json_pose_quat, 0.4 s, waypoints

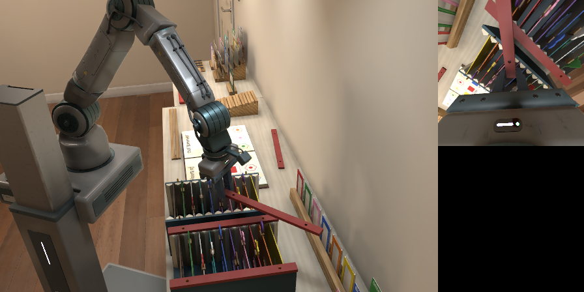R -17 -494 194, 12 -5 -99, -95 30 -13, 21. Base. Camera -811 -805 847, 79 32 -52, 34 -94 -5
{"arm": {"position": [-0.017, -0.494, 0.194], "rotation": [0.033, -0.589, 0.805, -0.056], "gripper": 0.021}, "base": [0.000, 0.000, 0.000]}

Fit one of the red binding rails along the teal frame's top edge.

{"arm": {"position": [-0.081, -0.423, 0.194], "rotation": [0.037, -0.757, 0.651, -0.039], "gripper": 0.000}}
